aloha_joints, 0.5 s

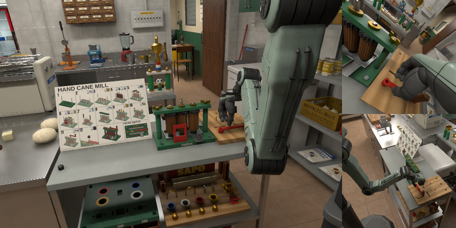R joints 48 6 117 12 -88 -17, 456 -328 59, 0 0 -100, 88 -47 0, 27, tips 19 33 148, 30 79 150, 8 80 149, -13 48 79. Torso joints 744. Camera -122 492 515, 71 -59 -39, -66 -75 -5
[0.838, 0.107, 2.043, 0.208, -1.539, -0.289, 0.23, 0.019, 0.033, 0.148, 0.030, 0.079, 0.150, 0.008, 0.080, 0.149, -0.013, 0.048, 0.079, 0.744]

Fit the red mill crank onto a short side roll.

[0.839, 0.077, 1.987, 0.212, -1.455, -0.309, 0.24, 0.020, 0.033, 0.148, 0.030, 0.080, 0.150, 0.008, 0.080, 0.150, -0.013, 0.048, 0.080, 0.744]
